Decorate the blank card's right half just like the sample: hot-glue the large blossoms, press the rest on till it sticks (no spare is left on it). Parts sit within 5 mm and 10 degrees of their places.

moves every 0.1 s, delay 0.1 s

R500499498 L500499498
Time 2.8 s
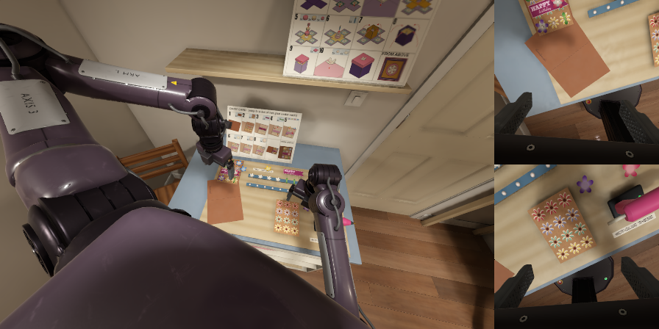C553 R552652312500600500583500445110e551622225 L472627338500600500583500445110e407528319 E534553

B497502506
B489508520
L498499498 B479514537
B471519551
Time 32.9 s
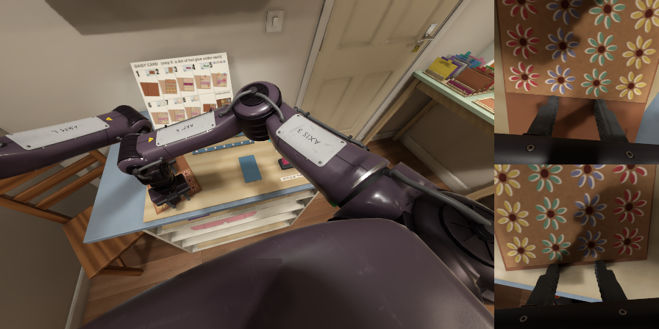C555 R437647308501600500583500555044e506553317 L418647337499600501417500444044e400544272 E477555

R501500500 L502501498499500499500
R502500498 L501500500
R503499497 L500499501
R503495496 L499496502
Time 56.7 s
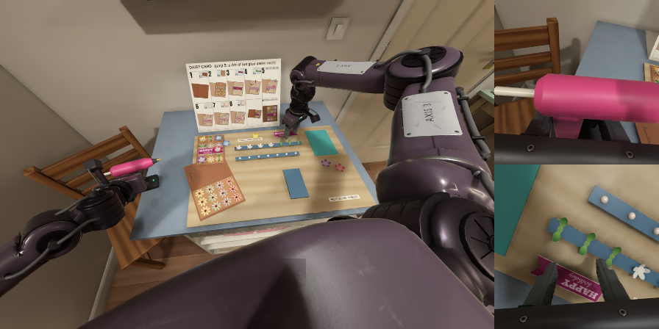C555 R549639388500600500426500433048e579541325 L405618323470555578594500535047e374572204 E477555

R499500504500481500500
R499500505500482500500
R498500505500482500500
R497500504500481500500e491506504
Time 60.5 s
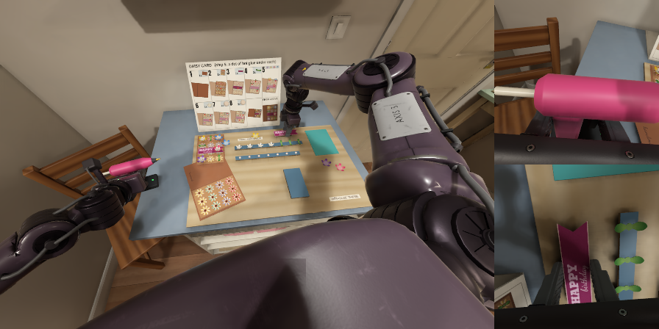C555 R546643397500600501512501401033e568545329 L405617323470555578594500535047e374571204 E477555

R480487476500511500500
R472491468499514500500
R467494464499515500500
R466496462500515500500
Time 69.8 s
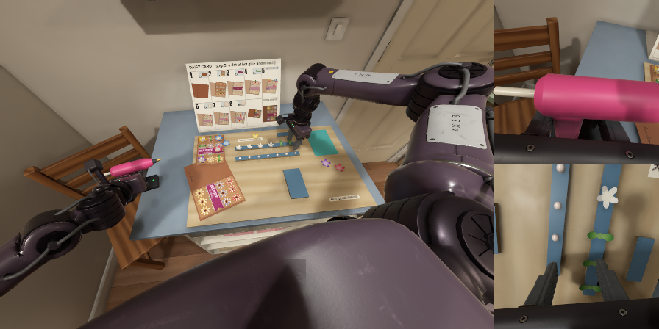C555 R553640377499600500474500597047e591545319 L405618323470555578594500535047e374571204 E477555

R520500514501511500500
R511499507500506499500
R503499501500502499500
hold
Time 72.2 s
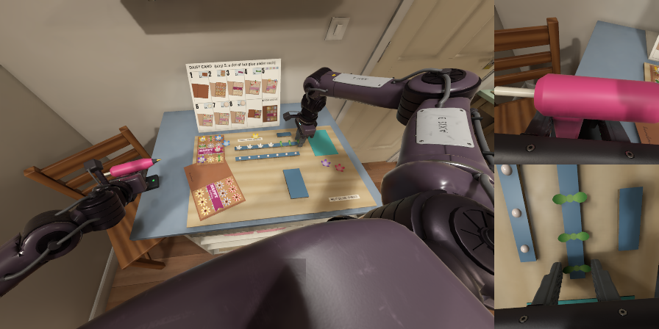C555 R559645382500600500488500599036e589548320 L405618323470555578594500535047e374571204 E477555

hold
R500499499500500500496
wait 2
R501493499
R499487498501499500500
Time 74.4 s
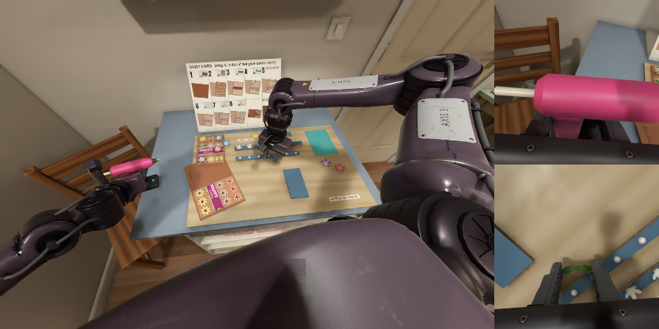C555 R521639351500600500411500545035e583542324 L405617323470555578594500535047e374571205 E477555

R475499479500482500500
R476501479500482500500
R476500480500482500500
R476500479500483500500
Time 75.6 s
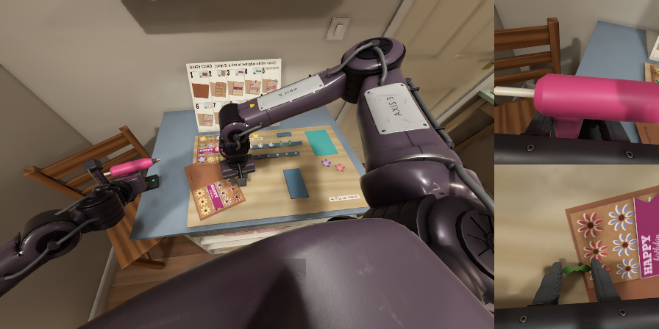C555 R490641326500600500405500468035e556540331 L405618323470555578593500535047e375571205 E477555

R491500492500492501500
R498500497
hold
hold
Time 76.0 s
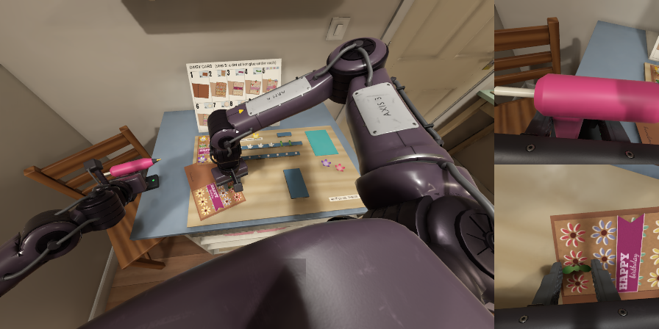C555 R485642322500600500410500456035e551540331 L405618323470555578594500535047e375571205 E477555

hold
hold
R502499500
hold
hold
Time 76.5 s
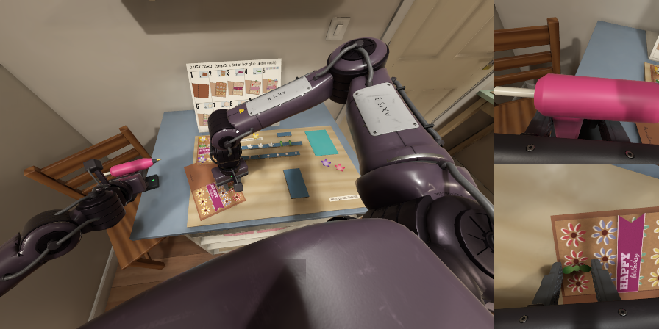C555 R485642322500600500410500456035e551540331 L405618323470555578594500535047e375571205 E477555

R502500499
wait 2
R501505500
R501510500500500499500
R501510499
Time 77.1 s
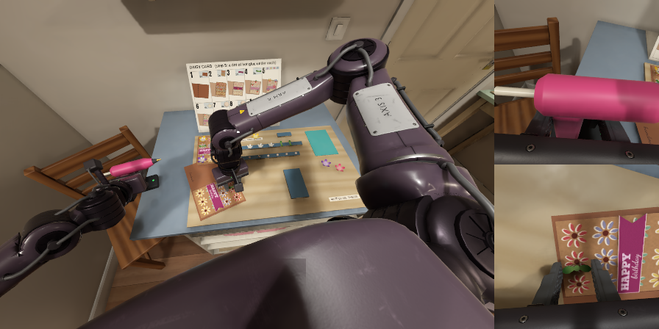C555 R485643322500600500410500456035e551541332 L405618323470555578594500535047e375571205 E477555

R500507499500500500510
R501504500500500501506
hold
hold
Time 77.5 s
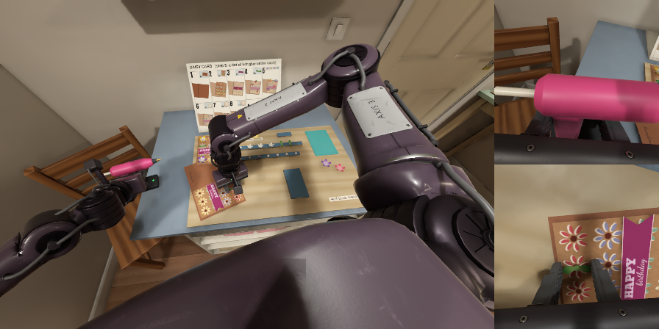C555 R485646322500600500410500456035e550543332 L405618323470555578594500535047e375571205 E477555

R501499499
hold
hold
hold
R501494499
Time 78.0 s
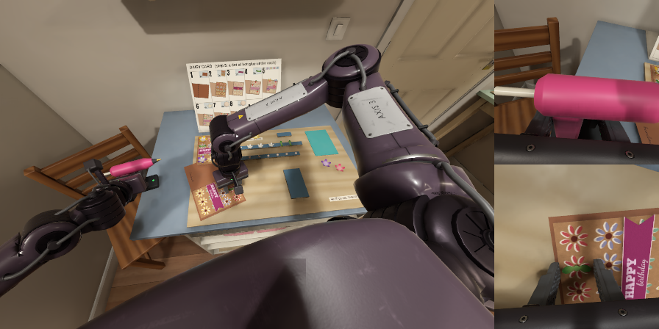C555 R485646322500600500410500456041e550543332 L405618323470555578594500535047e375571205 E477555

R501490499500500500460
hold
R501498500
hold
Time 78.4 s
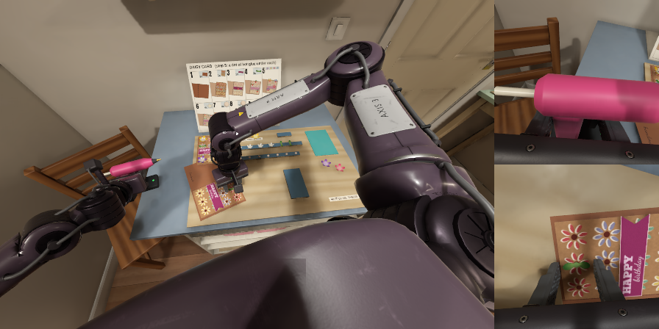C555 R485644322500600500410500456041e551541332 L405618323470555578594500535047e375571205 E477555

hold
R501499499
hold
hold
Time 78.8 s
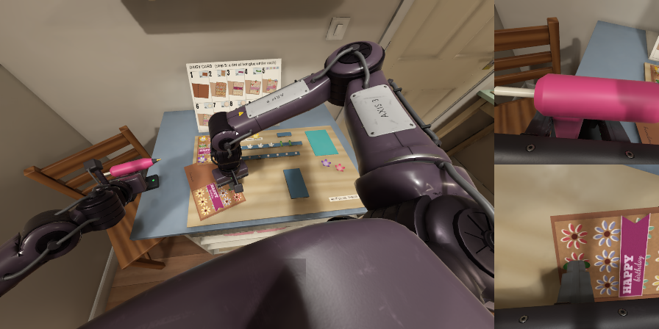C555 R485644322500600500410500456000e551541332 L405618323470555578594500535047e375571205 E477555

R501500499
R501504500
R501507500
R501507499
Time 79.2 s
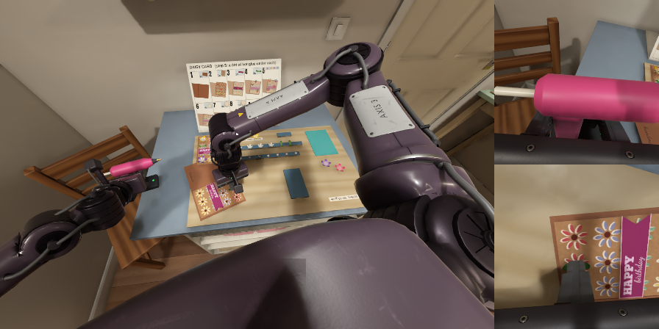C555 R485646322500600500410500456000e550542332 L405618323470555578594500535047e375571205 E477555

R501506499
R501505499
R501506499
hold
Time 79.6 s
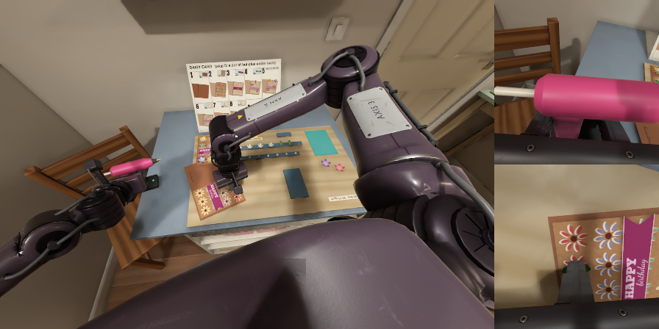C555 R485647323500600500410500456000e550543332 L405617323470555578594500535047e374572205 E477555

hold
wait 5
R502498499
R502491500500502500540
R507484504500508500540
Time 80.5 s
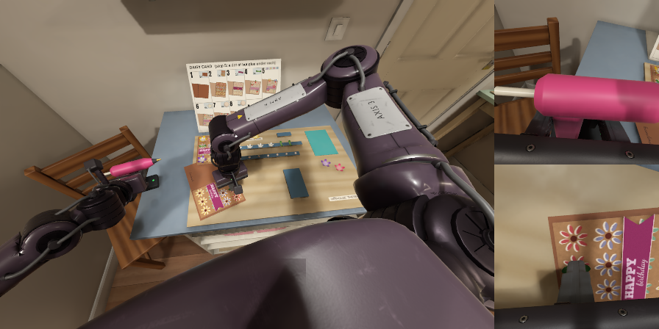C555 R485646323500600500410500456000e550543332 L405618323470555578594500535047e374572205 E477555

R513481509500514500540e514488498
R518487514500517500540e519492498
R521493517500518500531
R523497519500518500500
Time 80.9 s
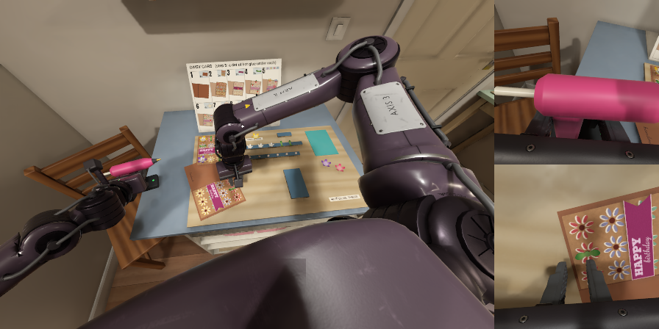C555 R490640327500600500404500473031e556539331 L405617323470555578594500535047e375571205 E477555

R523497520501518500500
R523497519501518500500
R523496518500518500500
R523496519500518500500
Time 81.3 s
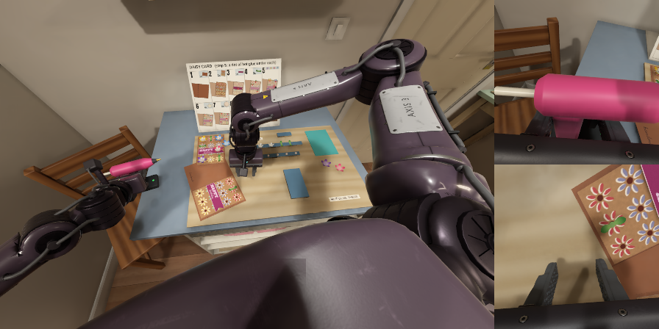C555 R499639335500600501400500501047e567540329 L405617323470555578594500535047e374571204 E477555

R522497519500518500500
R522498519500518500500
R523498519500517500500
R523498519500517500500e513499495
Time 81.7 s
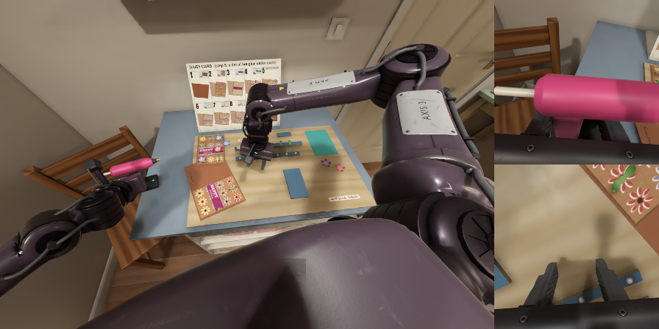C555 R509637344500600500404500529047e575541327 L405617323470555578594500535047e374571205 E477555

R522498519501518500500
R522499519501518500500
R522500519500518500500
R522499519500518500500
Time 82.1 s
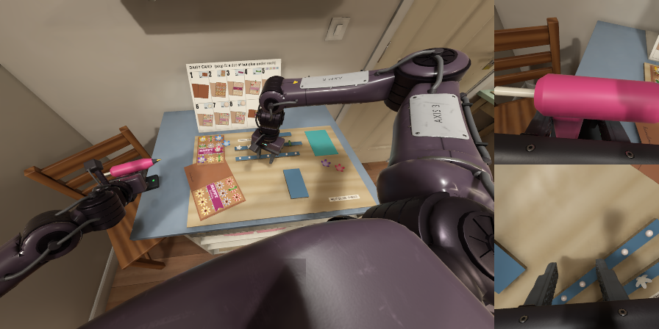C555 R519637353500600500416500554047e581542324 L405618323470555578594500535047e374572205 E477555

R522500519500518500500
R523501518500518500500
R523501518500517500500
R522501519501518500500
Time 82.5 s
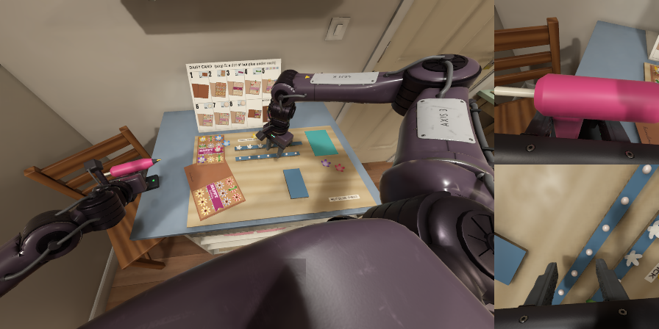C555 R528638362500600500434500575047e586543322 L405618323470555578594500535047e374572204 E477555

R522501519501518500500
R522501518500518500500e500500500
R522501518500518500500e498499501
R522501519501517500500
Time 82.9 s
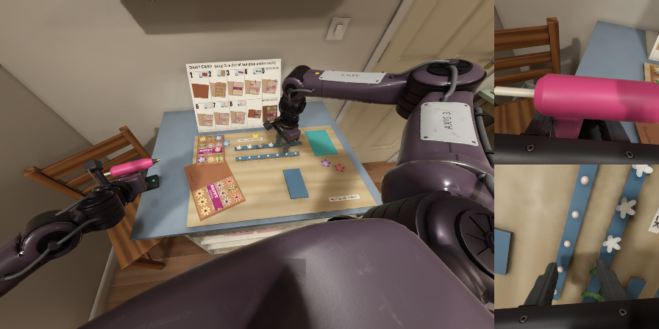C555 R539639371500600500460500592047e588544321 L405618323470555578594500535047e374572204 E477555

R521502518500517500500
R519502516500516500500
R516501514501513500500
R510500507501508500500
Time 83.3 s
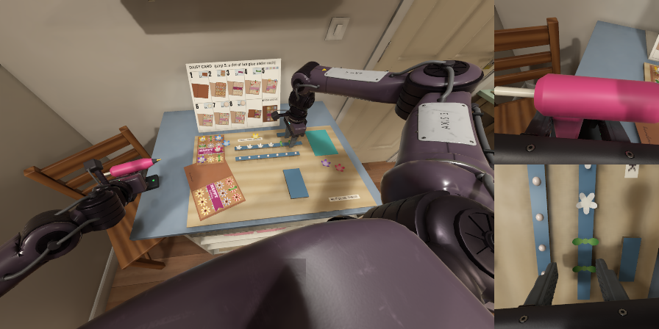C555 R548640379500600500484500599047e587545321 L405618323470555578594500535047e374571204 E477555

R503499501
R500498499500500499500
hold
hold
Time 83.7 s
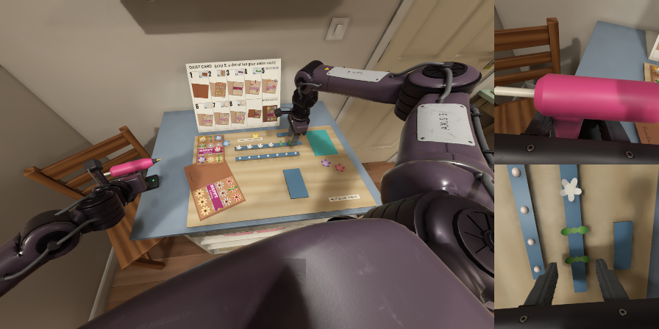C555 R549639381500600500489500599047e587545322 L405618323470555578594500535047e374571204 E477555

hold
hold
R499499498
hold
hold
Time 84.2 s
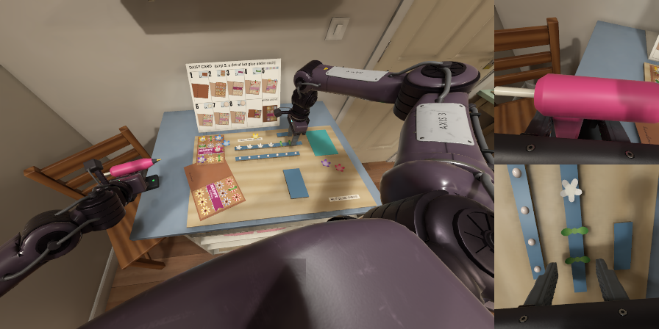C555 R549639381501600500489500599047e587545322 L405618323470555578594500535047e374571204 E477555

hold
R499505500500499501500
R499511500
R500512500
R500510499
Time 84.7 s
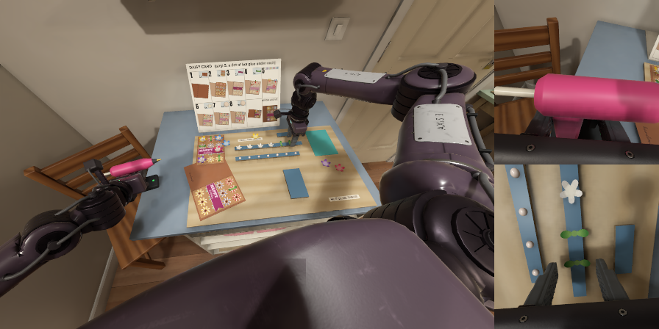C555 R549642381500600500488500599047e586546322 L405618323470555578594500535047e374571204 E477555

R500506499
hold
hold
R500499498500500500485
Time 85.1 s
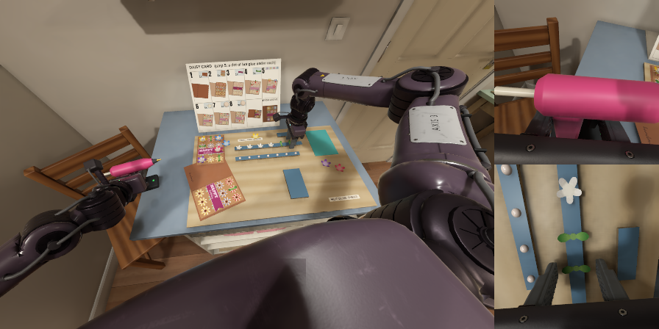C555 R549645381500600500488500599047e586548323 L405618323470555578594500535047e374571204 E477555

hold
R500499499
hold
hold
hold
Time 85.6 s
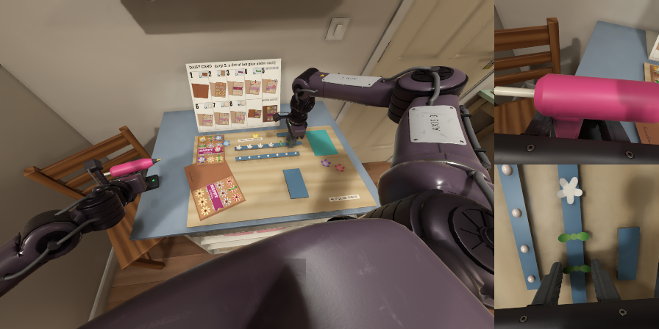C555 R549645381500600500488500599036e586548323 L405618323470555578594500535047e374571204 E477555

R500499499500500500496
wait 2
R501493499
R499487498500499500500
R489489488500493500500
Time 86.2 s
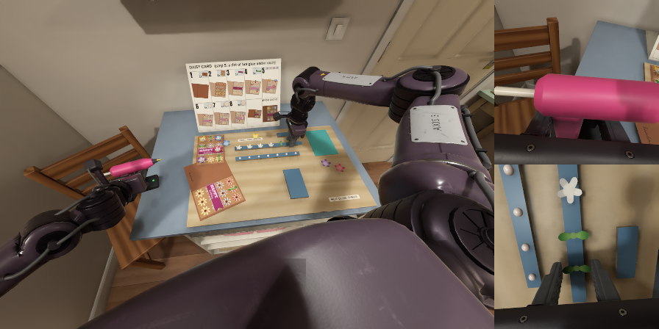C555 R549643381500600500488500599035e586547322 L405618323470555578594500535047e374571204 E477555

R478494478500486500500
R472497473500482500500
R471497472500482500500e496494502
R471497472500482500500
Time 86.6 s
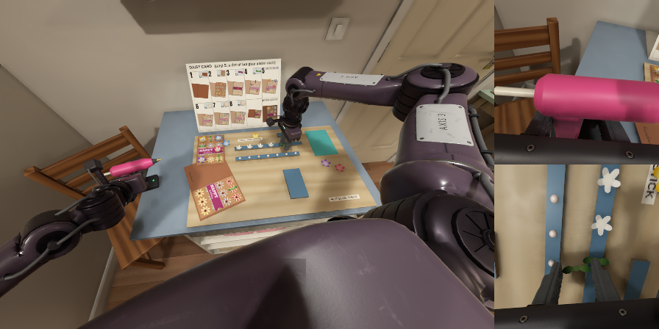C555 R539641372500600500467500594035e587546322 L405618323470555578594500535047e374572204 E477555

R471497472500482500500
R471498471500482500500
R471498472500482500500
R471498472500482500500
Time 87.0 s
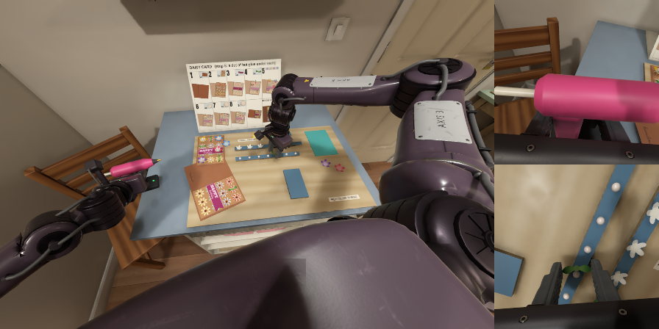C555 R525641359500600500439500579035e584544323 L405618323470555578593500535047e374572205 E477555

R471498472500482500500
R471498472500482500500e481496508
R471499472500482501500e479496508
R471499472499482501500e478498508
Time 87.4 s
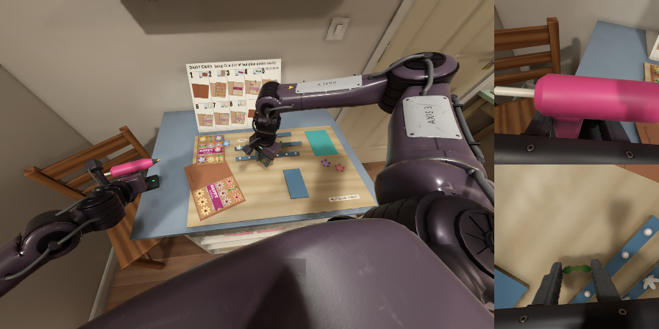C555 R513640348500600501422500562035e579543326 L405618323470555578594500535047e374572205 E477555

R472499472499482500500e476498508
R472499473500482500500
R471499473500482500500
R471500472500482500500
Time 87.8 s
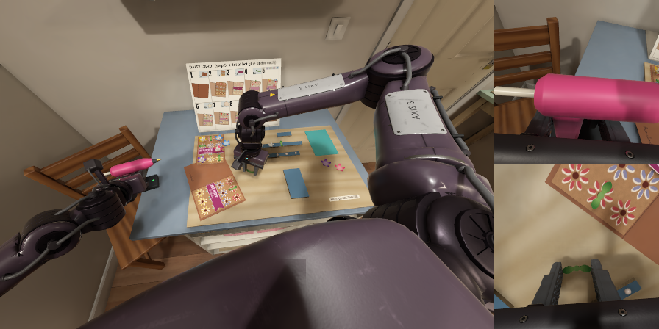C555 R499640335500600500406500535035e566542330 L405617323470555578594500535047e374571205 E477555

R472500472500482500500
R472500473500482501500
R472501473500482501500
R472501472500482500500e463499501
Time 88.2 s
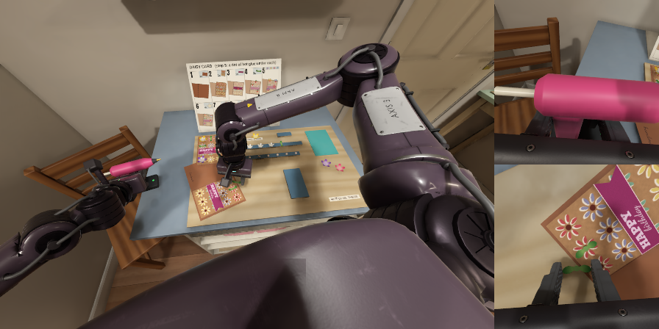C555 R486640323500600500400500507035e553542332 L405617323470555578593500535047e374571205 E477555

R472501473500482500500e462498499
R471501473500482501500e464498497
R472501473500482501500e466501496
R473501473500482500500
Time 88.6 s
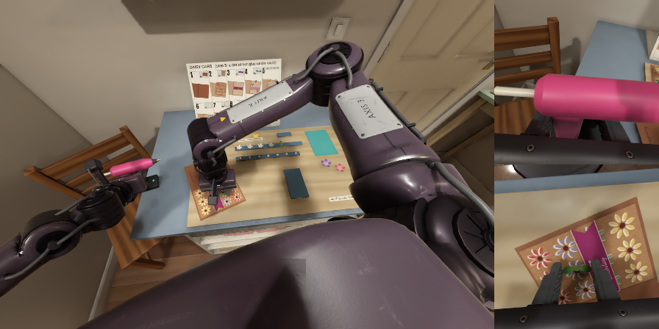C555 R473641311500600500402500479035e537541331 L405618323470555578593500535047e375572205 E477555

R473502473500483500500
R477502477500485500500
R483501483500489501500
R491500490500494501500
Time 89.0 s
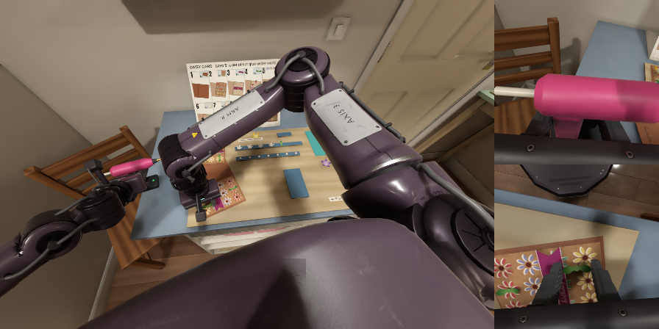C555 R462642301500600500409500458035e524543327 L405618323470555578593500535047e375572205 E477555

hold
hold
hold
hold
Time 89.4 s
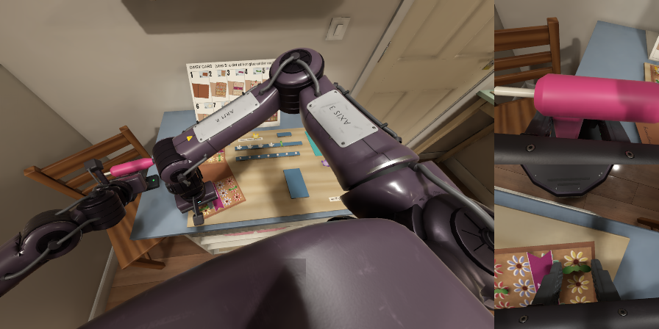C555 R461642300500600500410500456035e523543327 L405618323470555578594500535047e375572205 E477555

hold
R502499500
hold
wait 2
R502505500
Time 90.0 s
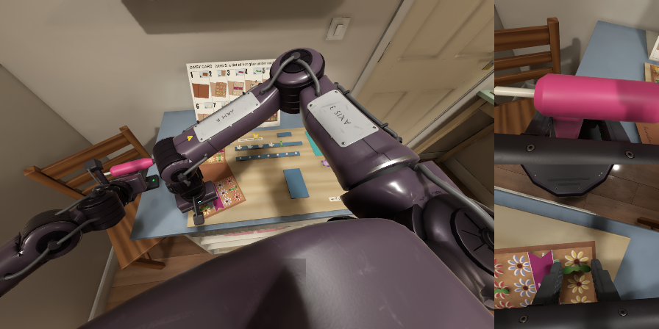C555 R462642300500600500410500456035e524543327 L405618323470555578594500535047e375572205 E477555

R502510500500499500500
R501510500
R501507500500500500510
R501504499500500500506
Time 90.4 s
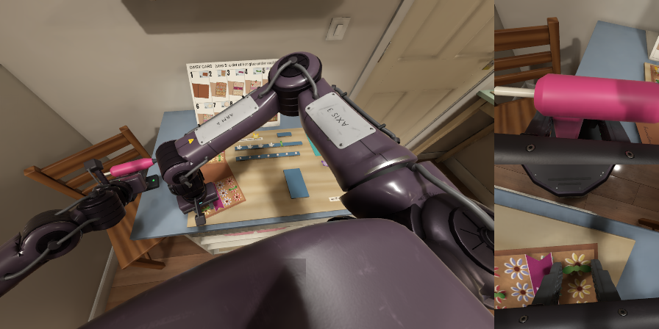C555 R462645301500600500410500456035e523544327 L405618323470555578594500535047e375572205 E477555

hold
hold
hold
hold
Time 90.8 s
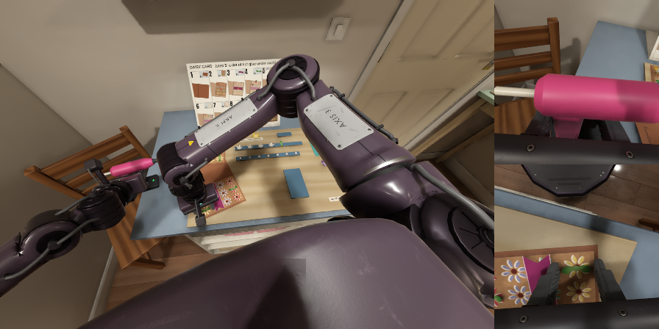C555 R462646301500600500410500456041e523545327 L405618323470555578594500535047e375572205 E477555

hold
hold
R501495500
R502490500500500500460
R502492499
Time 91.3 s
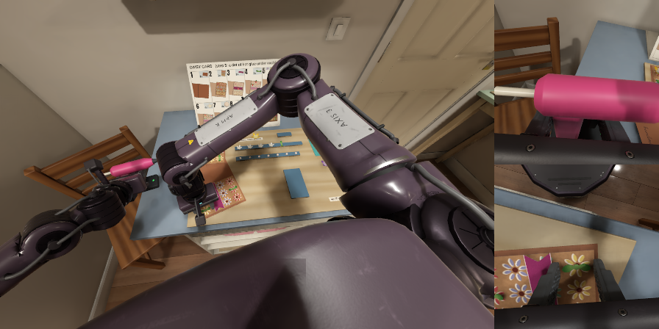C555 R462644301500600500410500456041e523544327 L405618323470555578594500535047e375572205 E477555

hold
hold
hold
hold
